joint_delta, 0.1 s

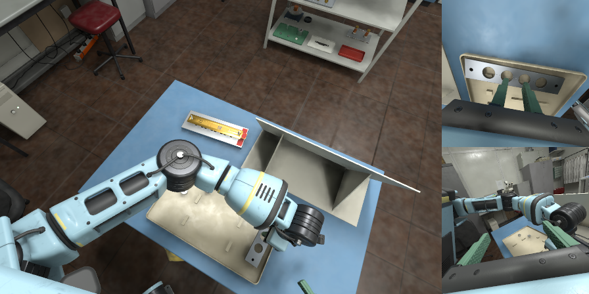R joints 67 42 -34 125 111 -46 142, 422 -40 289, 2 100 -7, 100 -2 -4, 110. L joints 111 12 -93 73 -99 94 -3, 551 78 46, -10 18 -98, -90 -43 1, 29. Torso joints 347. Base. Camera 364 67 783, 26 39 -88, 84 -54 1

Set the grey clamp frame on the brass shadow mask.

L497497499493499498502500 B500500500
